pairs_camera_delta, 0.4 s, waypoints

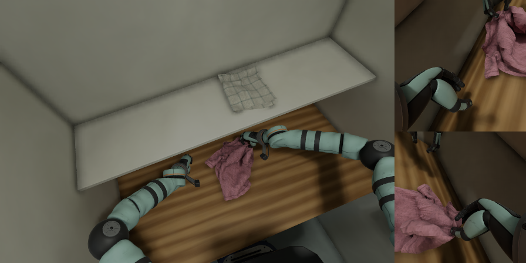R 226 59 970, 5 47 88, -77 -55 34, 16, tips 12 26 104, 17 54 105, 3 56 105. L -36 158 946, 12 45 89, -11 89 -43, 30, tips 13 -18 104, 18 -60 105, 4 -61 105. Base. Camera 1003, -11 -51 -85

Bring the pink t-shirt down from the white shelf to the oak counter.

R: position x=+21 y=+3 z=-10 rotation rx=-0.6 ry=+0.3 rz=-0.8 grip=+3 thumb thumb_x=+0 thumb_y=-4 thumb_z=+0 index index_x=+0 index_y=+3 index_z=+0 middle middle_x=+0 middle_y=+2 middle_z=+0 | L: position x=-6 y=+13 z=-14 rotation rx=-0.9 ry=+1.1 rz=+1.9 grip=+1 thumb thumb_x=+0 thumb_y=+0 thumb_z=+0 index index_x=+0 index_y=+0 index_z=+0 middle middle_x=+0 middle_y=+0 middle_z=+0 | base forward=+0 left=+0 turn_left=+0.0
